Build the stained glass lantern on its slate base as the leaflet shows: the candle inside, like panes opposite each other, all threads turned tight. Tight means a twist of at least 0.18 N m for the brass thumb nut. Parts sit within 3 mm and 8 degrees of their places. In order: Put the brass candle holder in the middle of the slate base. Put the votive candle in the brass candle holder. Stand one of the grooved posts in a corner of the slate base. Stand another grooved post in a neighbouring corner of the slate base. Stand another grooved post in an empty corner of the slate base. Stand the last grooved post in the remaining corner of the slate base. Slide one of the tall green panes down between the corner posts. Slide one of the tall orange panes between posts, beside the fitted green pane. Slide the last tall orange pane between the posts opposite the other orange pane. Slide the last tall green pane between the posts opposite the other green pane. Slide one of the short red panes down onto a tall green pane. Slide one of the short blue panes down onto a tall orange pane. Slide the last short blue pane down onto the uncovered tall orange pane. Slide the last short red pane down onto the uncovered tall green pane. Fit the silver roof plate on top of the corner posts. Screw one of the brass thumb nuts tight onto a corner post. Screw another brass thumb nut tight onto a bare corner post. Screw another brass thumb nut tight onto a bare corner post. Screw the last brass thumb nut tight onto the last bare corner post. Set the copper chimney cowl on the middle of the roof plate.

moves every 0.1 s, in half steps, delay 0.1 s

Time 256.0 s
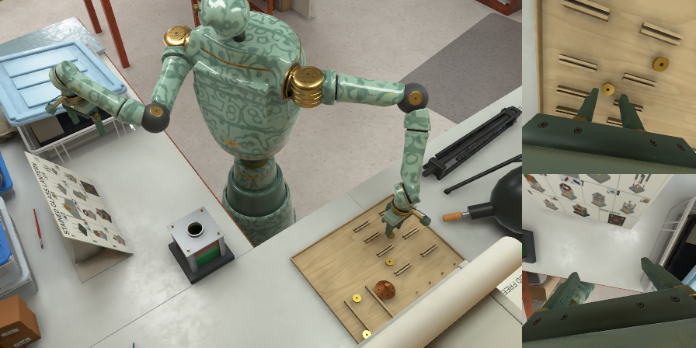C550 R344758518500600500413500549110e408732501 L603830455499600500420500440038e604720501

L501532502499498498500e494506466
L501516502
L501504502
hold
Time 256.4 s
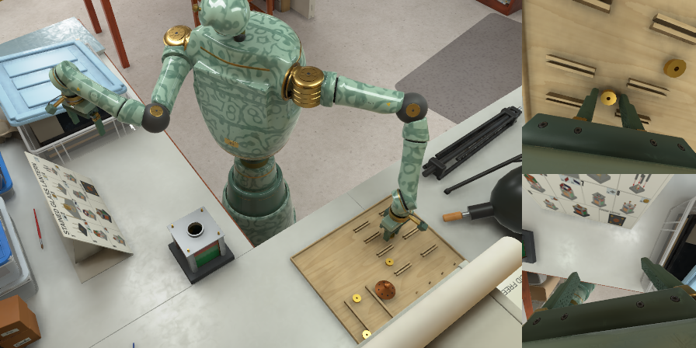C550 R344758518500600500413500549110e408732501 L603836456500600500421500439038e603721496

hold
L500500500500500500462
hold
hold
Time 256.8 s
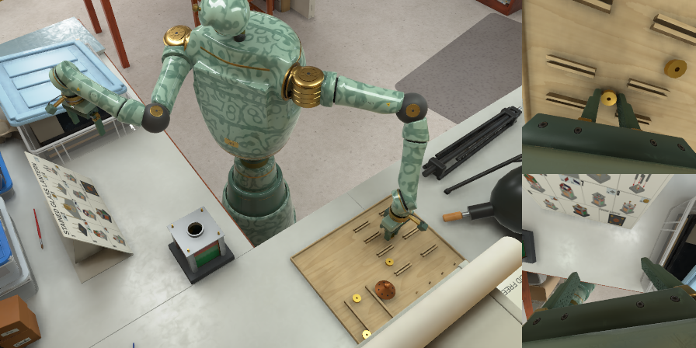C550 R344758518500600500413500549110e408732501 L603836455500600500421500439025e603721496

hold
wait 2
L496478501
L487456499500498500500e505472518
L453448495500492500500
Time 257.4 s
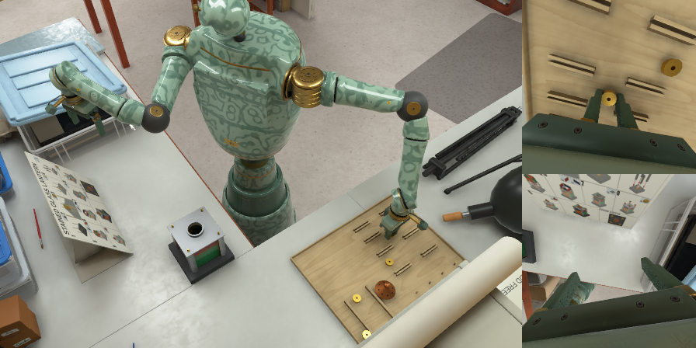C550 R344757518499600500413500549110e408731501 L602832455500600500421500438025e604718498

L414450490501484502500
L385454486500478500500
L374458483500476500500e498498489
L371458483501476502500
